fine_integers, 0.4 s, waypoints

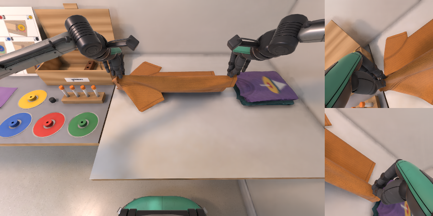R 565 -262 142, 4 0 -100, 100 0 4, 0, tips 15 40 124, 21 45 124, 6 49 126, -12 47 122, -28 49 109. L 563 158 141, 4 0 -100, -100 0 -4, 0, tips 16 -39 125, 22 -51 126, 3 -46 124, -12 -47 122, -28 -49 109. Base. Head 0 45. Camera 138 0 479, 61 0 -79, 0 -100 0
56470,-26179,14187,21988,22007,427,0,1461,3979,12377,2143,4543,12400,612,4887,12585,-1243,4690,12199,-2761,4859,10937,56343,15814,14062,-22080,21973,-407,0,1570,-3897,12514,2235,-5147,12606,254,-4638,12400,-1239,-4691,12193,-2801,-4881,10933,0,0,0,-14,7804

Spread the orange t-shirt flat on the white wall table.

59927,-26197,17480,21975,21995,427,0,1972,7472,10479,1797,2698,11368,479,3654,11909,-1243,4771,12198,-2750,4933,10935,59812,15824,17309,-22065,21954,-427,0,2055,-7864,10287,1787,-2709,11384,483,-3934,11965,-1239,-4730,12194,-2792,-4953,10932,-2,-7,0,-33,7793
